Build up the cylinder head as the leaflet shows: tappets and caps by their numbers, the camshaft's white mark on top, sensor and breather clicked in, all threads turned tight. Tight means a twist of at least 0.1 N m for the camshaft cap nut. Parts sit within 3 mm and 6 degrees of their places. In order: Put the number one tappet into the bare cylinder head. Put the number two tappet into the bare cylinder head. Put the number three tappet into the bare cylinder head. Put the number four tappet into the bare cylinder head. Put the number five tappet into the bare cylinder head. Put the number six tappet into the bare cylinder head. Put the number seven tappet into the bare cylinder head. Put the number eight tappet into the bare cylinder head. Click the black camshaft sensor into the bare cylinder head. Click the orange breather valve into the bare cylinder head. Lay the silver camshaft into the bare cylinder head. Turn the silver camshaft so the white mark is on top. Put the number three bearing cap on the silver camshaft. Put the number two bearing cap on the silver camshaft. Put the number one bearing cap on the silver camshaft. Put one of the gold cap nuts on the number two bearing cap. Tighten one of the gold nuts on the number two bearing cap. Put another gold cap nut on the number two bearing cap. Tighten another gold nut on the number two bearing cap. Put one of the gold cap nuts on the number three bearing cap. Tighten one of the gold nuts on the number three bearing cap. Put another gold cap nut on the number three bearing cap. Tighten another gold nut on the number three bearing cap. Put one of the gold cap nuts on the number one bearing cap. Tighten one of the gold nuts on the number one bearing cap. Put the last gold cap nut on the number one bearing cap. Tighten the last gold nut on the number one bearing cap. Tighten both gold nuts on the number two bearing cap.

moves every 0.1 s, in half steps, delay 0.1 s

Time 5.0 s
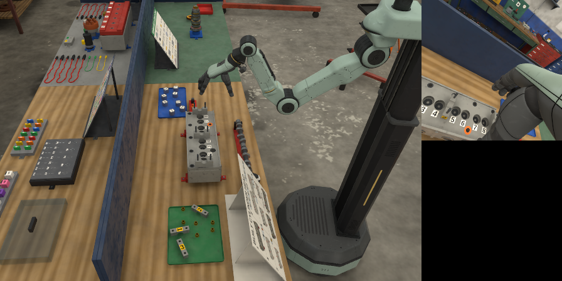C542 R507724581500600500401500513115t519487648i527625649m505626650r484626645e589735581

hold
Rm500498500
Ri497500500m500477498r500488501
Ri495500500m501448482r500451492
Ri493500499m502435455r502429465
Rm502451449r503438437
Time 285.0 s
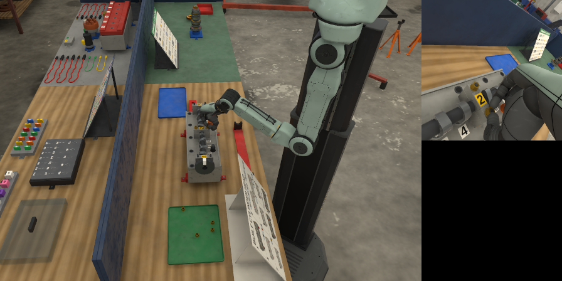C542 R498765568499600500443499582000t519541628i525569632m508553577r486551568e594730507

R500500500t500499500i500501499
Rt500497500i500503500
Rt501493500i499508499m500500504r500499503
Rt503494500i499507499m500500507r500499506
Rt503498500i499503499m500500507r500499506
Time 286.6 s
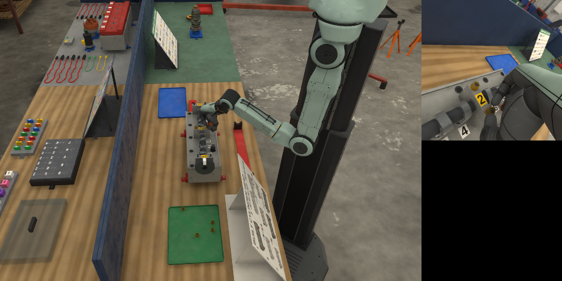C542 R498765568499600500443499582008t522537628i524576630m508552589r486548579e594730507

hold
R500498500499488498500
R500498500500478500500
hold
R502502499500496500500
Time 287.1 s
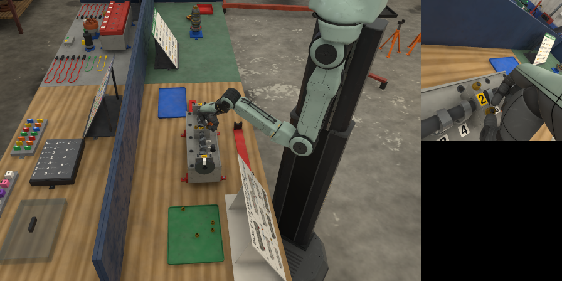C542 R498765568500600500437499577008t522537628i524576630m508552589r486548579e594730507

hold
R500500500
R500500500500498500500i500499500
R500500500500488500500t500504500i501495500
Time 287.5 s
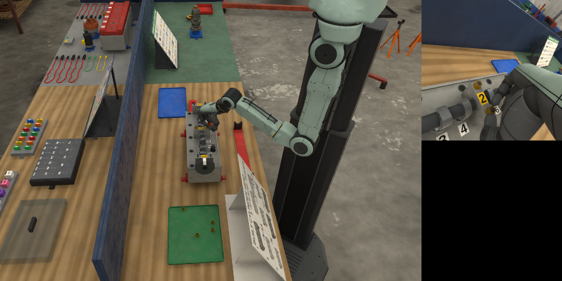C542 R498765568500600500435500576008t522537628i524576630m508552589r486548579e594730507

R500500500500478500500
R500500500500474500500i501495500
R498500501500474500500t500498500i500495500
R499500503500482500500t500497500i500495500
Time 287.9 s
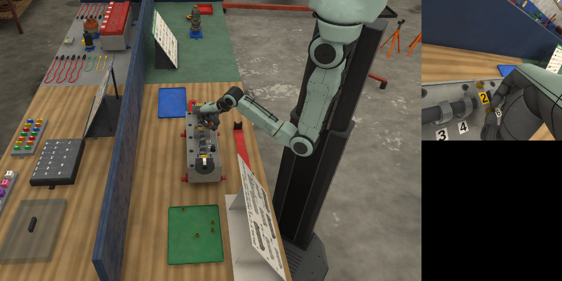C542 R498765568500600500425500566002t522540629i524571630m508552589r486548579e595730507

Rt500503498i500496498
Rt501514493i502489492m500500497r500500497
R501500497498504501500t503523488i504481487m500500496
R501498497500518500500t504524487i505479486r500500496
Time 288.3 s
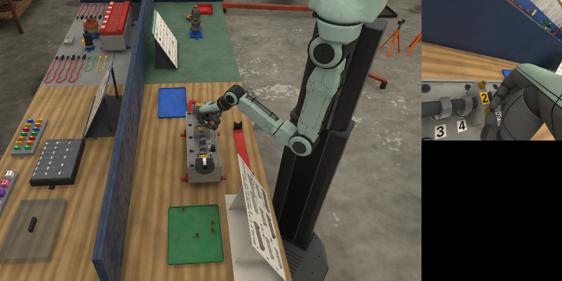C542 R498765568500600500420500560001t522540628i525568630m508552589r486549579e594730507

R501498497500532500500t504523488m500500496r500500497
R501500497500538500500i505478485m500500496r500500497
R502500499500538500500t505521489i505479487r500500497
R502500499500538500500t506523487i505477485m500500496r500501497
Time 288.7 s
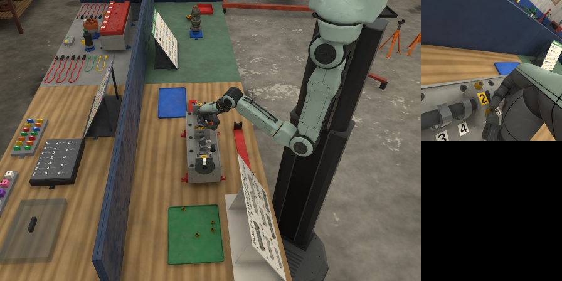C542 R498765568499600500434499575000t520542628i524569631m508553583r486549574e594730507

R502500499500536500500t507525485i506476483m500500496r500501497
R502502499499524498500r500501497
Rm500500497r500501497
Rm500501497r500501497
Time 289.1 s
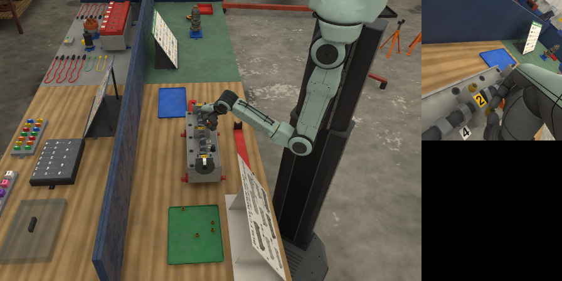C542 R498765568499600500453500588000t519542628i524568631m509553579r486550571e592730508

hold
R500502500500502500500
R500502500500514500500
R501502497500530500500
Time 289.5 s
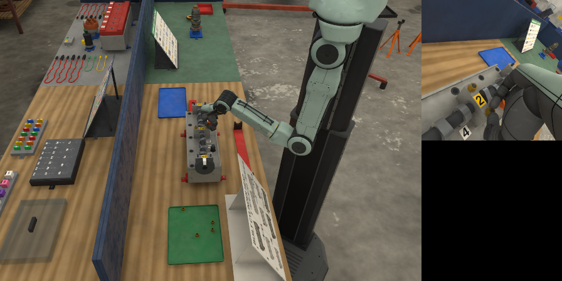C542 R498765568500600500454500589000t519542628i524568631m509553576r486551568e592730508

R501502497500536500500
R499502498502534499500
R497502499502522499500
Ri505478484r500501500
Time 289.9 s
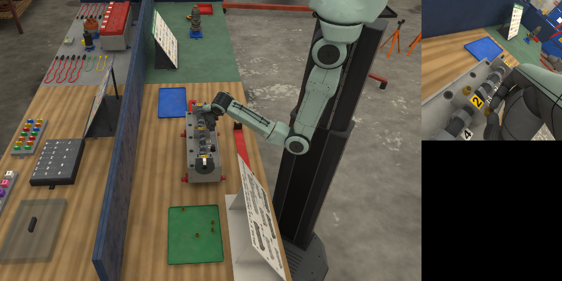C542 R499765568500600500477500597000t519542628i525568631m509554576r486551568e588729509

hold
hold
Rt505513493i503488493
Rt499500500i500499500r500499500
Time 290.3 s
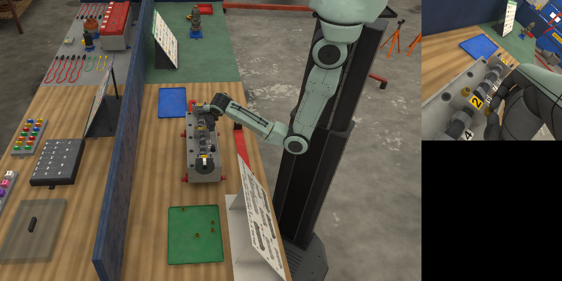C542 R499765568500600501481499598000t519542628i525568631m509554576r486551568e588729509

Rt499499500i499500500
Rt499499500i498501500
Rt500499500i499501500
R499500498t501499500i500502500
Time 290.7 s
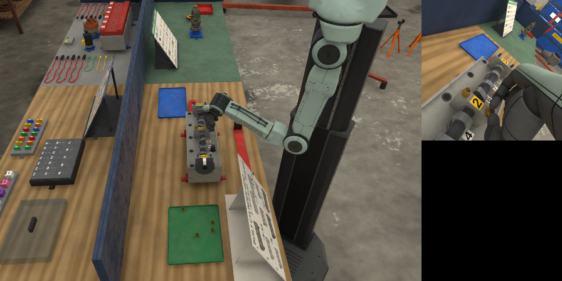C542 R499765568500600501480499598002t517540628i524569631m509554576r486551568e587729510

Rt502495500i499505499m500500501r500500501
Rt504494500i499508499m500499506r500499506
Rm500499507r500498507
Rt503500500i500503500m500500507r500498508
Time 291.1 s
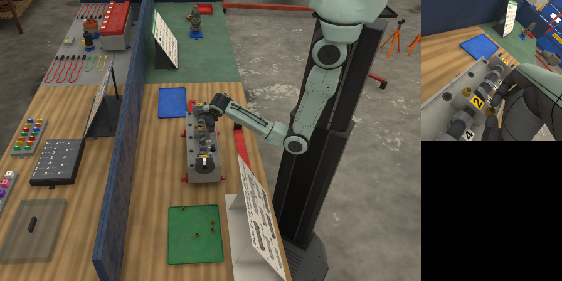C542 R499765568500600501480499598009t520536628i524575630m509553579r486550571e588729509

Ri500499500m499500507r500499506
Rt501502500m499500507r500500505
hold
hold
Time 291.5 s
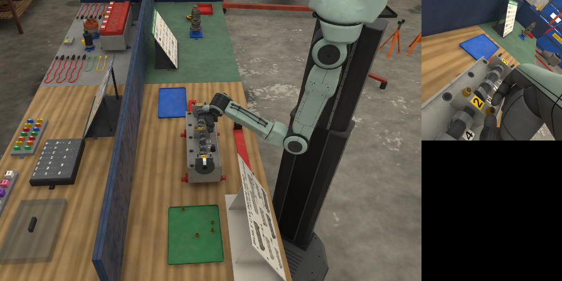C542 R499765568500600501480499598009t522536628i524576630m508552588r486548579e587729510

hold
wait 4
R500478500
R499454498500496500500
R496438495498480501500
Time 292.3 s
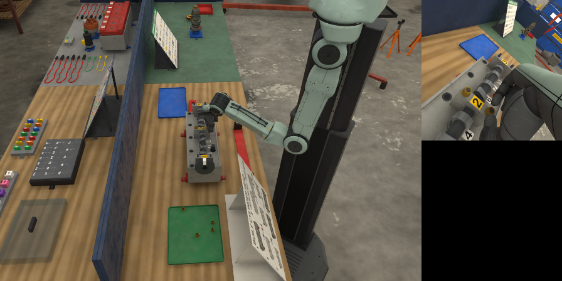C542 R499763568500600501480499598008t522537628i524576630m508552589r486549580e587729510

R493432492499464503500
R485442484499454503500
R477460472497448503500
R468476465497448503500
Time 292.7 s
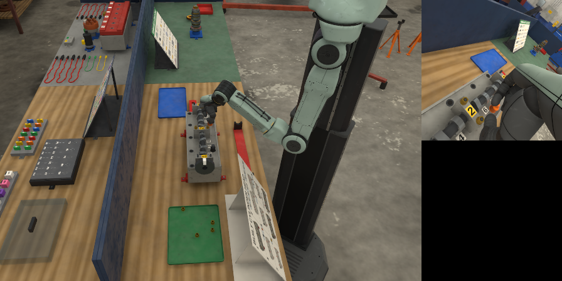C542 R497750565498600500457500590008t522537628i524576630m508552589r486549580e587729510

R461488459497448503500
R457498454497448503500
R454506451495448504500
R450514446495446504500
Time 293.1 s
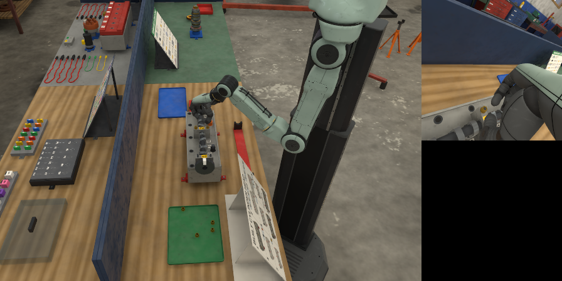C542 R489747557497600497425500566008t522537628i524576630m508552589r486549580e586729511

R448522443495446504500
R443528440494448502500
R440532437494448502500
R442534437494448502500
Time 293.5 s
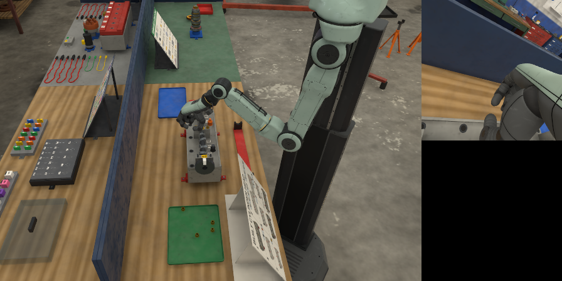C542 R477751544498600493405500531008t522537628i524576630m508552589r486549580e581729513

R444536436494448502500
R447536434494448500500
R454536434494448500500
R463536435494446500500
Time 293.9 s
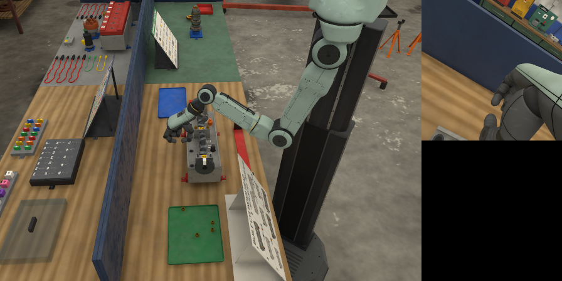C542 R465758530501599490400501491008t522537628i524576630m508552589r486549580e571727515

R471536434494448500500
R480536435496448500500
R488538434495448498500
R494538434495448498500
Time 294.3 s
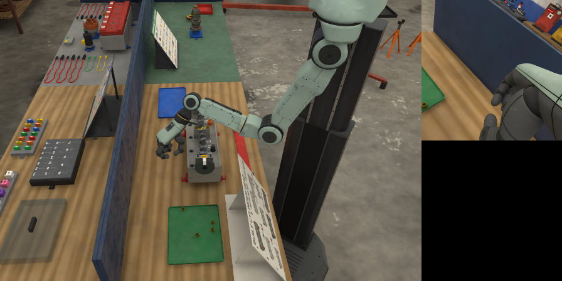C542 R458766515506599488412500452008t522537628i524576630m508552589r486549580e561723517

R502536433495448498500
R511536434497446497500
R518536435496446495500
R527536436496448495500
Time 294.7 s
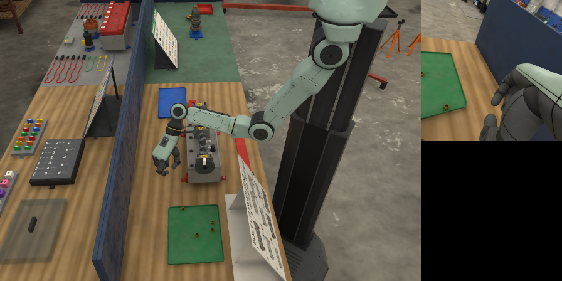C542 R459774501513599490438500421008t522537628i524576630m508552589r486549580e551719516

R535534435499448496500
R544534434499448496500
R551534436499448496500
R557534436499448496500
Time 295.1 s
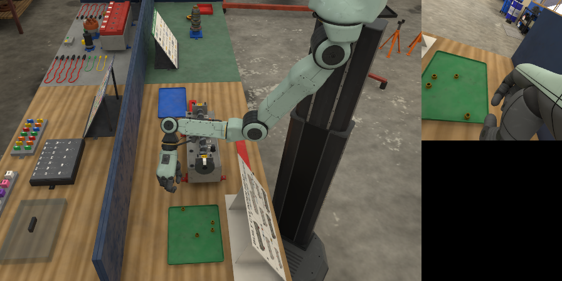C542 R467782487519598495474500403008t522537628i524576630m508552589r486549580e544716512

R561536434499448496500
R561536434500448496500
R561534436500448496500
R561532434500448496500
